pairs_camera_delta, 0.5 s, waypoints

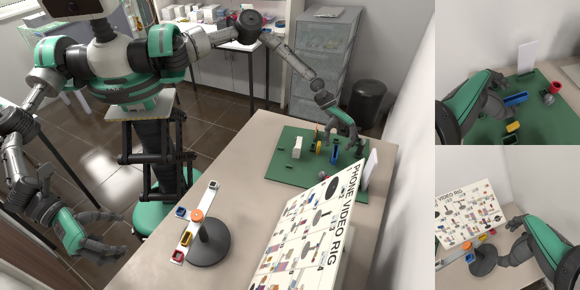R -227 205 574, 79 23 57, 33 62 -71, 72, tips 14 3 124, 24 90 126, 6 91 125, -10 40 66, -21 39 60. L 425 -2 879, -10 96 26, -91 -19 37, 47, tips 15 -16 124, 23 -78 126, 7 -78 125, -10 -40 66, -22 -39 60. Base. Camera 721, -12 -73 -68

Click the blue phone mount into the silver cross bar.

R: position x=+0 y=+0 z=+0 thumb thumb_x=+0 thumb_y=+0 thumb_z=+0 index index_x=+0 index_y=+0 index_z=+0 middle middle_x=+0 middle_y=+0 middle_z=+0 ring ring_x=+0 ring_y=+0 ring_z=+0 little little_x=+1 little_y=+0 little_z=-1 | L: position x=-3 y=+23 z=+7 rotation rx=-0.1 ry=-0.2 rz=-0.2 grip=-22 thumb thumb_x=+0 thumb_y=-11 thumb_z=+0 index index_x=+0 index_y=+10 index_z=+0 middle middle_x=+0 middle_y=+10 middle_z=+0 ring ring_x=+0 ring_y=-1 ring_z=-1 little little_x=+0 little_y=-1 little_z=+0 | base forward=+0 left=+0 turn_left=+0.0
